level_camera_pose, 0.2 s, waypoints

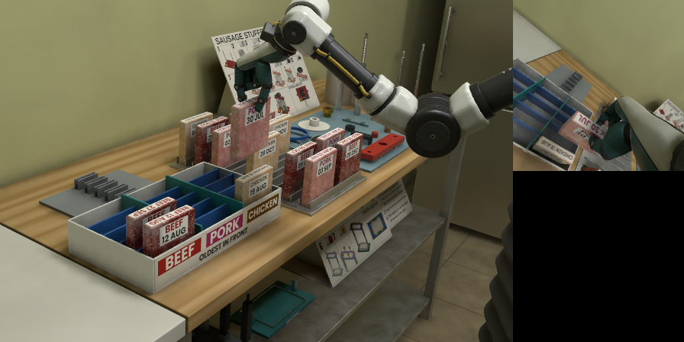R 14 384 1266, 1 100 0, -82 1 57, 8, tips 15 30 124, 15 62 125, 6 45 63, -10 43 56, -22 42 51. Base. Camera 638, 2 39 92, 100 -6 0
R503596566501600500418501557008t500500500i500500500m500500500r500500500l500500500 B500500500

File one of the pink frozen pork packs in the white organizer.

R498596554501600500418501557000t501514496i502486495r500499500
